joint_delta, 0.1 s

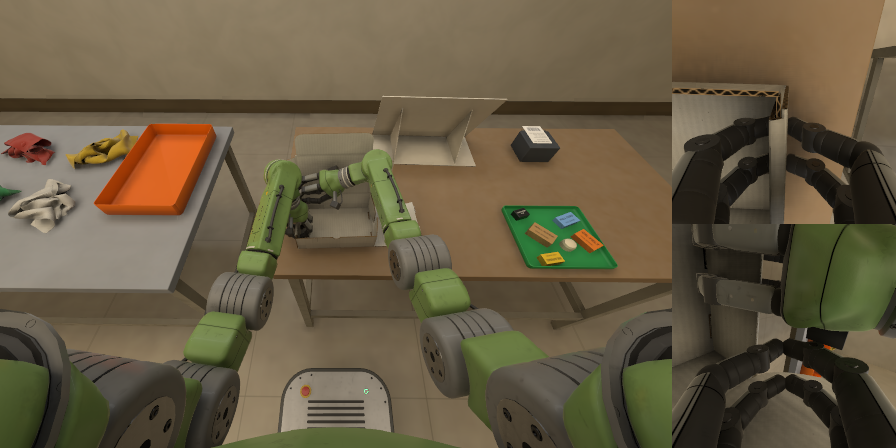R joints -9 30 31 29 87 -94 -67, 644 108 125, 6 86 -51, -18 51 84, 0, tips 19 -7 146, 18 6 146, -18 7 146, -18 -6 146. L joints -8 6 53 41 45 -124 -37, 567 125 29, 0 -3 -100, -3 100 -3, 3, tips 18 7 141, 18 -11 142, -18 -11 143, -18 7 141. Torso joints 701. Base. Head 0 55. Camera 107 0 737, 57 0 -82, 0 -100 0

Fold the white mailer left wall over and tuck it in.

R476545437473496553452500t500503499i500495498m500496498r500504498 L500500500500500500500497t500482489i500527484m500527483r500471480 B500500500 E500500
